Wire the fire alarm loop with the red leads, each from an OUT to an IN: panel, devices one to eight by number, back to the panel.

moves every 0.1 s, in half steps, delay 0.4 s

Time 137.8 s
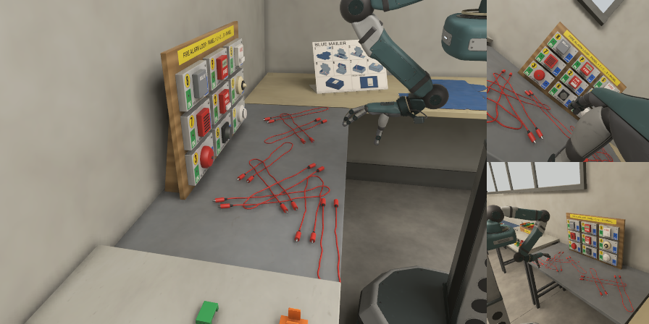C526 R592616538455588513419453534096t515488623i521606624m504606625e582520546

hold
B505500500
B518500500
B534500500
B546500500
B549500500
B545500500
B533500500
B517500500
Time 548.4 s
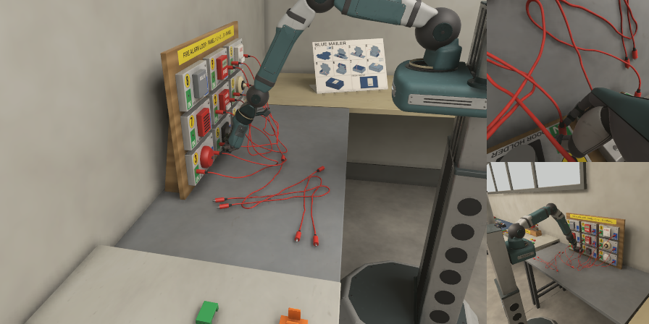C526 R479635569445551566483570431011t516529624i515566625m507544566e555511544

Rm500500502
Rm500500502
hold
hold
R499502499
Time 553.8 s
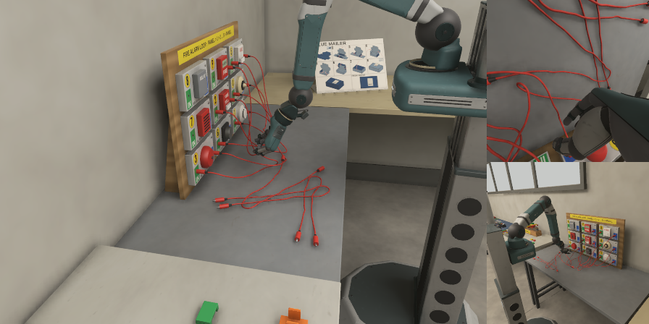C526 R507629547438549561479565427015t515526624i515568625m507544574e560496535

R480506399467510511500
R462508408467510508500
R443512417467512508500
R428514425469512507500
R425518433470512506500
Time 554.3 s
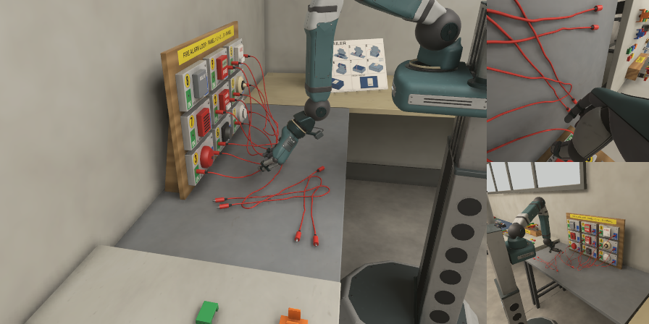C526 R510630517436558551465537414024t515520624i515574625m507544574e559498518

R430522442474512505500
R445536455481506503500
R465544470489504502500
R485532484
R496512493
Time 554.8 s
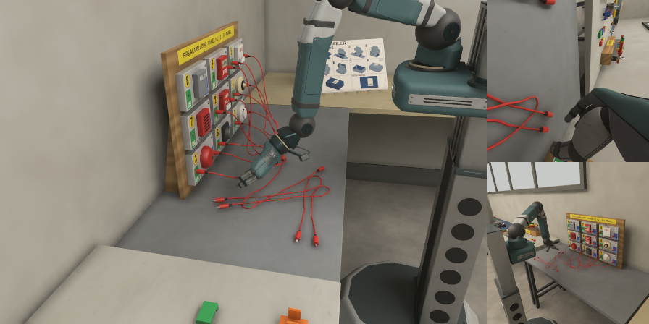C526 R493635497438567541452509413025t515520624i515574625m507544574e557507508

hold
hold
hold
R486512502
R473524503500502500500
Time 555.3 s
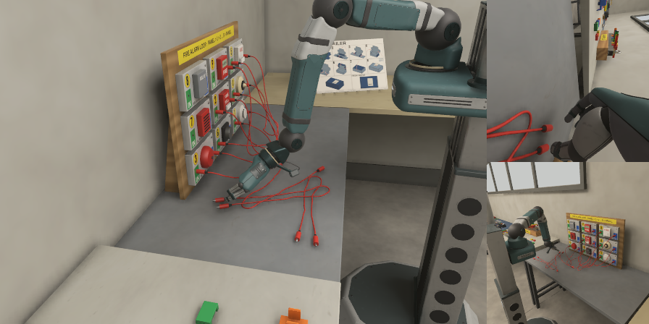C526 R486642492438569538450502413025t515520624i515574625m507544574e554517505

R471530504
R477528505500502500500
R484524504
R490522501
R497520500
R500514500
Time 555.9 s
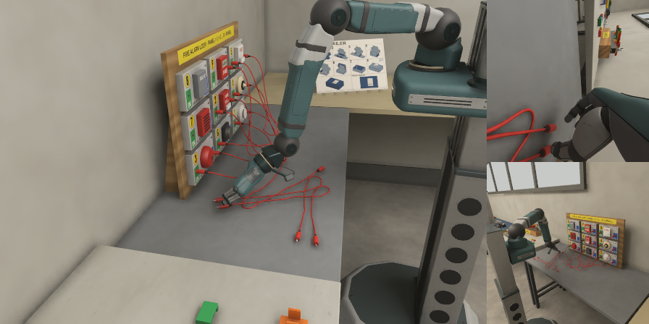C526 R481646492439569538449503414025t515520624i515574625m507544574e553523506

R500508500
R500502500
hold
Rt500505500i500496500
hold
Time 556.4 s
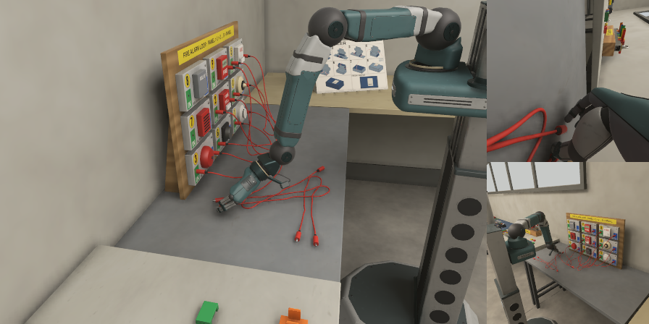C526 R479652493439569539449503414025t515520624i515574625m507544574e552529506

Ri500495500
Rt500504500i500495500
Ri500495500
Rt500503500i500495500
Rt500503500i500495500
Rt500503500i500495500
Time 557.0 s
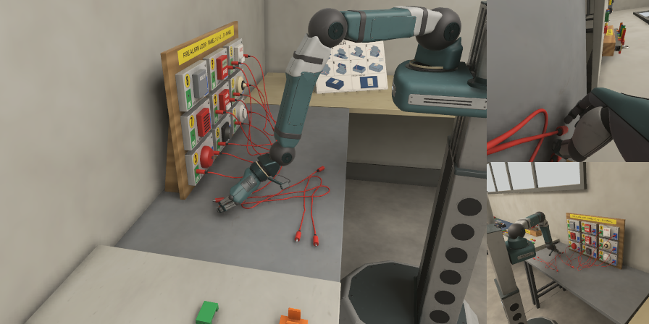C526 R479652493439569539449502414019t515524624i515571625m507544574e552529506

Rt500503500i501494500
Rt500504500i501494500
Ri501493499
Rt500504500i501493499
Rt501502499
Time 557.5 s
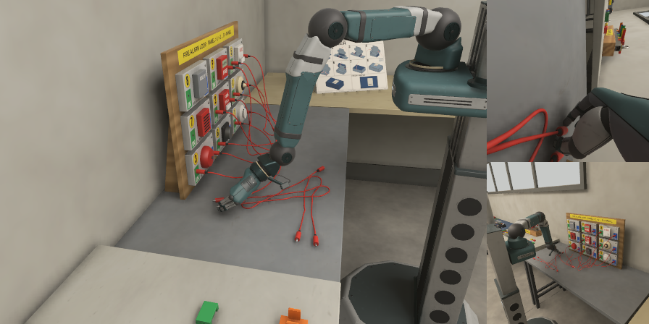C526 R479652493439569539449502414012t515528624i515566626m507544574e552529506

Rt501506498i501492498m500499497
Rt501511497i502488496
Rt501510497m500500497
Rt501511497m500500497
Ri502491497m500500497
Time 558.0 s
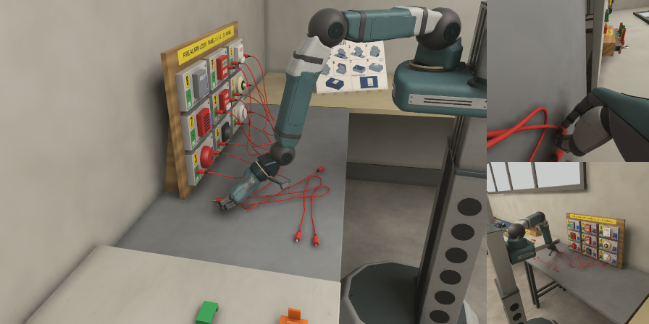C526 R479652492439569539449502414006t515531624i515561626m507544574e552529506

Rm500500497
Rm500500497
hold
Rt502510497m500500497
hold
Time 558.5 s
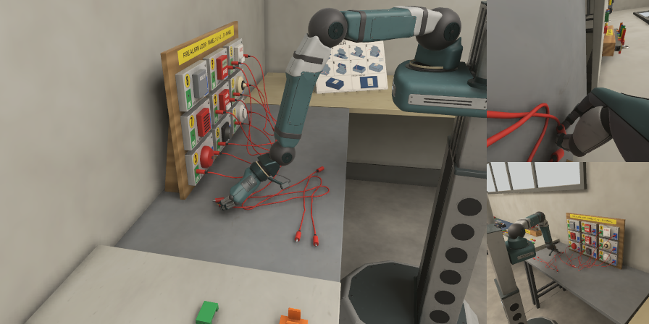C526 R479652493439569539449502414002t515533624i516557625m507544570e552529506

R500486500m500500497
R503464500
R508448506t501507498i500494498m500501498
R519442512499502499500t501503499i500497499
R537458529497506494500i500497499m500501501
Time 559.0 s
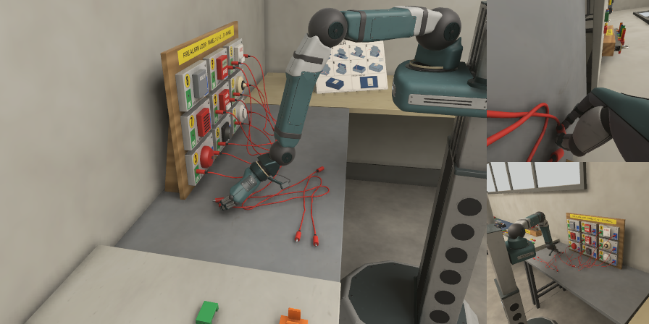C526 R479652493439569539449502414002t515534624i516557625m507544566e552529506

R555480545496510493500t500504499i500496499
R564494552495512494500t500505499i501494499
R568498554496512493500t500507498i501493498
R570500555496514493500t500507498i501492497m500500499
R568502554493514493500t500508498i501491497
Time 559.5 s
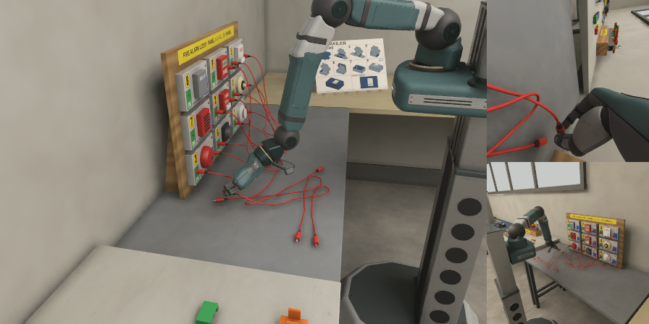C526 R484641496441570539447503415003t516533624i516558625m507545563e554516507

R567504555495516491500t500510497i502490496
R567506555496516493500t500508498i501492497m500500499
R567508555495516494500t500504499i501495498
R567510555495518494500t499503499i500497499m499500500
R560516551495516494500m500499502
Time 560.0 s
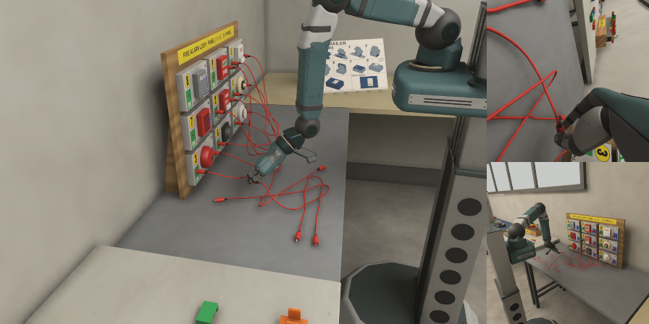C526 R503640510450576542437502422003t516534624i516558625m507545564e555509513

R549522542496514496500t499503499
R530530527497508497500i501496499
R512536513500504497500
R504534504
R501526501
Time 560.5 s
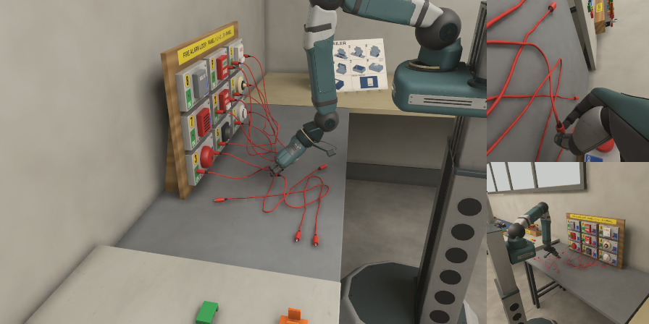C526 R521643524462581544426502432003t516534624i516559625m506545564e554509522

R500514500
R500506500
hold
Rt500504499i500494498
hold
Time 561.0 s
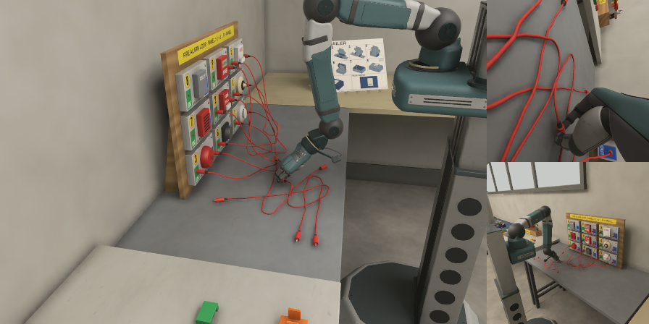C526 R526651527465582545424503435003t516534624i516559625m507544565e551517524

Rt500502500i500498500
R500500500t500499500i500501500
Rt500497500i500503500
Rt500495500i500505500
hold
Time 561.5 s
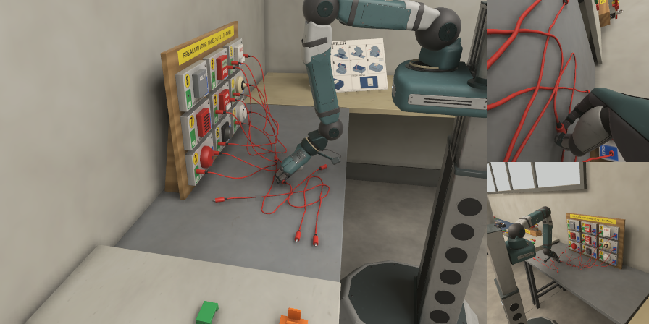C526 R526652527465582545424503435002t516534624i516558625m507544565e551518524

Rt500498500i500504500
Rt500501500i500503500
Ri500503500
R500490500t500501500
R500478500
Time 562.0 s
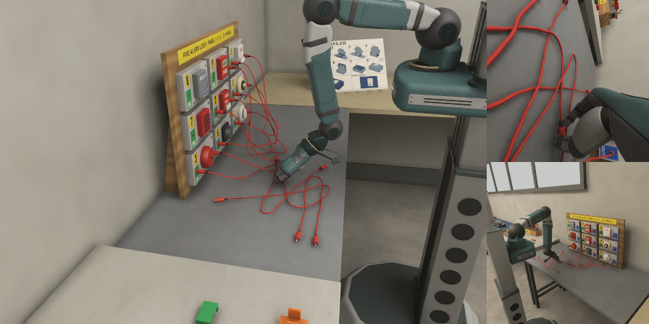C526 R526652527465582545424503435009t516529624i516562625m507544565e551518524

R500464500t500499500i500502500m500499503
R500454500t500498500m499500506
R500448500i499501500m499500506
R500446500m500500505
R500464500
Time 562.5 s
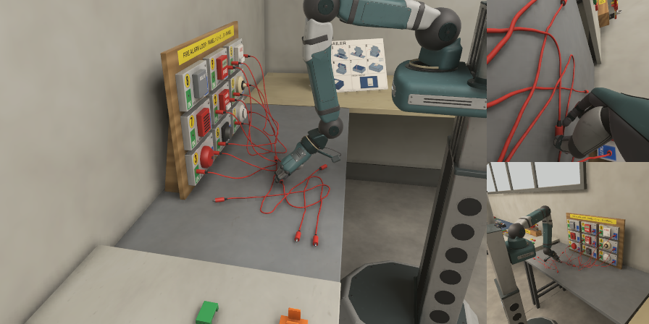C526 R526650527465582545424503435010t516530624i516565625m507544565e552516524

R499486501m500500502
Ri500499500m500500502
hold
hold
R501488545492520497500t500499500
